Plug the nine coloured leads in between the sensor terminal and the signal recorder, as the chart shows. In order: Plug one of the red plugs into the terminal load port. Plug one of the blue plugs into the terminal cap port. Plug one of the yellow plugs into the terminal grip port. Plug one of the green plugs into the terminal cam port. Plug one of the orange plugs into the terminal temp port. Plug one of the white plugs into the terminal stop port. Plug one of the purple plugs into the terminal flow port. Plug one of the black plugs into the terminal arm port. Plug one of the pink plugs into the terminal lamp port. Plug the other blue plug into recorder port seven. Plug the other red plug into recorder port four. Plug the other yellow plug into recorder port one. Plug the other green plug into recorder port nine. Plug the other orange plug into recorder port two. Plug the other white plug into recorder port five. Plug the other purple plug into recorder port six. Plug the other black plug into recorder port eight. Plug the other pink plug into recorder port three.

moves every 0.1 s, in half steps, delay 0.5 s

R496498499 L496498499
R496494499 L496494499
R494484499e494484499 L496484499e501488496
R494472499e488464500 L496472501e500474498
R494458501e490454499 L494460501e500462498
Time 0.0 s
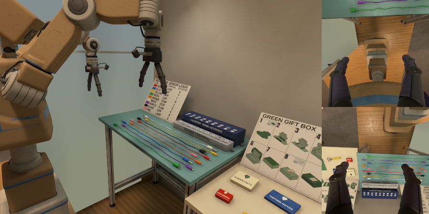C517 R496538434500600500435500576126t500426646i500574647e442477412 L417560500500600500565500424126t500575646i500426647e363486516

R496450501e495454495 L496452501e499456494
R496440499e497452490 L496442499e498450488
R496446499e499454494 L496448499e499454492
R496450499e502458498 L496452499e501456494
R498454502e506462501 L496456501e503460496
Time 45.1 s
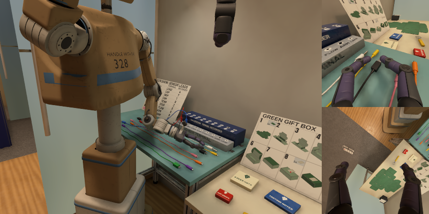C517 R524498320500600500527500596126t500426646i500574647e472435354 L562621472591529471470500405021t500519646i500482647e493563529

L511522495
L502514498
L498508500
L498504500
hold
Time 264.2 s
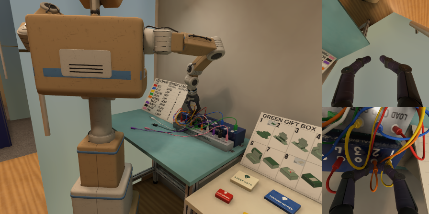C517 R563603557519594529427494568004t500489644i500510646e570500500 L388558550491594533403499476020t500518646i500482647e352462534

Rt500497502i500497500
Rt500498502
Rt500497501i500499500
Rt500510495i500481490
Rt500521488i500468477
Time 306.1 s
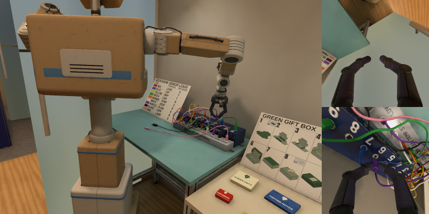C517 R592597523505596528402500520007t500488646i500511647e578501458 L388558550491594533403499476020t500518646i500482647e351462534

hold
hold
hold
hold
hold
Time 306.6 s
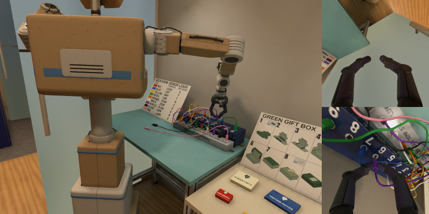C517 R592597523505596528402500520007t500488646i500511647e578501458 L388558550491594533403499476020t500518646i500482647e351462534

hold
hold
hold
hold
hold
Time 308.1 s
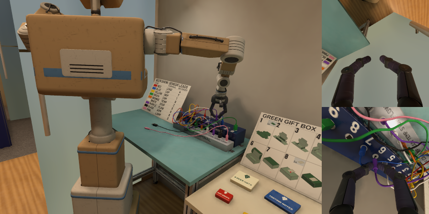C517 R592597524505596528402499520006t500488646i500511647e578501457 L388558550491594533403499476020t500518646i500482647e351462534

R496504497t500510496i500484493e504492515
R498504498t500511495i500482492
R498504498t500512495i500480491
R499504496t500513494i500479489
R499504496
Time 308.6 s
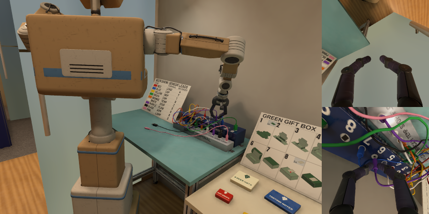C517 R592599524501594534402494519006t500488646i500511647e578501456 L388558550491594533403499476020t500518646i500482647e351462534

R498496498
Ri500479490
hold
hold
hold
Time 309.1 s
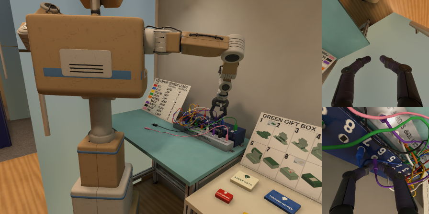C517 R592601524501594535402494519005t500489646i500510647e578500458 L388558550491594533403499476020t500518646i500482647e352462534

hold
R498492498
R498486498
R498484498
R498486498t500509496i500485493
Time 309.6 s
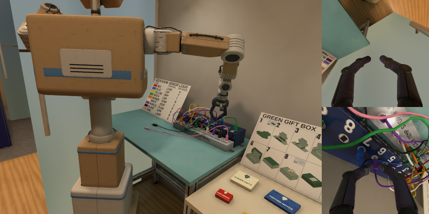C517 R592600524501594534402494519005t500489646i500510647e578500458 L388558550491594533403499476020t500518646i500482647e351462534

R496490499t500506498i500490496
hold
hold
R498494498
hold
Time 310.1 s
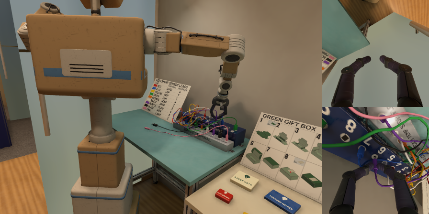C517 R592598524501594534402494519005t500489646i500510647e578500456 L388558550491594533403499476020t500518646i500482647e351462534

R498496498
hold
hold
hold
hold
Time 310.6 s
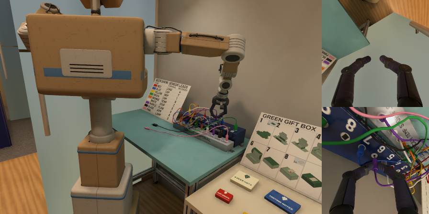C517 R592598524501594534402494519006t500488646i500511647e578500456 L388558550491594533403499476020t500518646i500482647e351462534

Rt500504498i500493497
Rt500502502i500499502
hold
Rt500503501
Rt500504498i500494498
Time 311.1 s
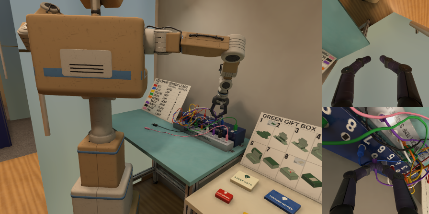C517 R592598524501594535402494519000t500492645i500505645e578500456 L388558550491594533403499476020t500518646i500482647e351462534

R498496500496498501500t500504497i500493496
R496498501483494504500t500499499i500499498
R495500503473492504500t500492499i500508499
R495500505467492505500t500490500i500512500
R497498506467492505500
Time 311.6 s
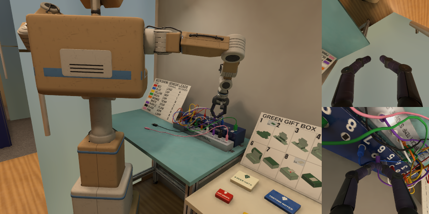C517 R592598524501594535402494519000t500493647i500506648e578500456 L388558550491594533403499476020t500518646i500482647e351462534

R495498503467492505500
R495500503467492505500
R497500504467492505500
R497500504467492505500
R494500501465492505500
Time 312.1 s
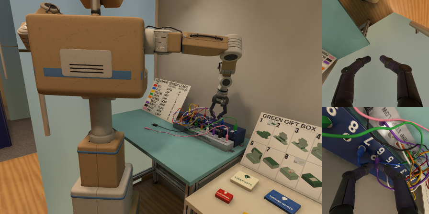C517 R592598525496599515401493515012t500484646i500513646e578499473 L388558550491594533403499476020t500518646i500482647e351462534

R493498505471492504500
R493496505
R496496499
hold
hold
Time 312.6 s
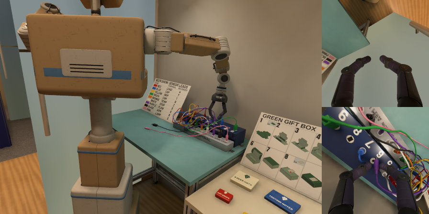C517 R591599525489598485401491510018t500482646i500517647e569502501 L388558550491594533403499476020t500518646i500482647e351462534

hold
hold
R494496497
R495496495
hold
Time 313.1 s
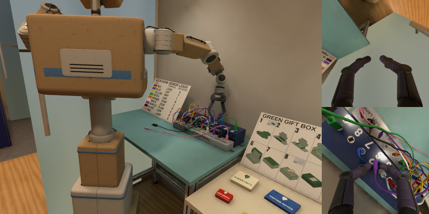C517 R591600526489596475401490508018t500482646i500518647e564505509 L388558550491594533403499476020t500518646i500482647e352462534

hold
hold
R496500501
R495504505
R495506505
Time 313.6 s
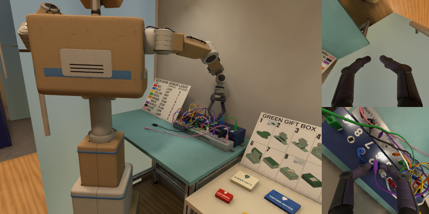C517 R591600526489596475401491508018t500482646i500518647e565505508 L388558550491594533403499476020t500518646i500482647e352462534

R495506505
R495504503
R496502499
hold
hold
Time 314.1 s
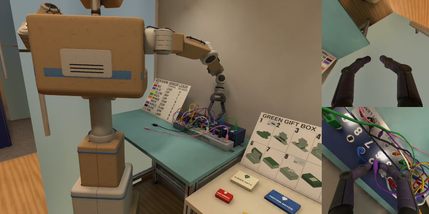C517 R591601527489596475401490508018t500482646i500518647e563507511 L388558550491594533403499476020t500518646i500482647e351462534

hold
hold
Rt500505500i500495500
hold
Rt500505500i500495500
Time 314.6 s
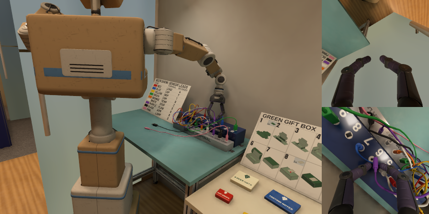C517 R591602528489596475401491508018t500482646i500518647e561509512 L388558550491594533403499476020t500518646i500482647e352462534

Rt500505500i500495500
Rt500502499i500497499
Rt500506497i500491496
Rt500509496i500486494
hold
Rt500509497i500487495
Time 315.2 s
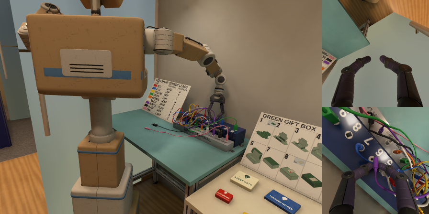C517 R591602528489596475401491508010t500487646i500514647e561509512 L388558550491594533403499476020t500518646i500482647e352462534

hold
Ri500486495
Rt500509496
hold
Ri500486494
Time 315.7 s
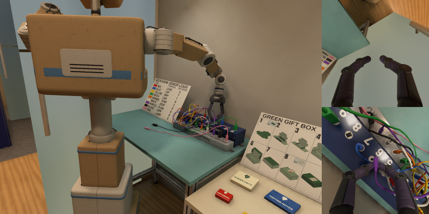C517 R591602528489596475401491508007t500488646i500512646e561509512 L388558550491594533403499476020t500518646i500482647e352462534

hold
hold
hold
hold
R495494495
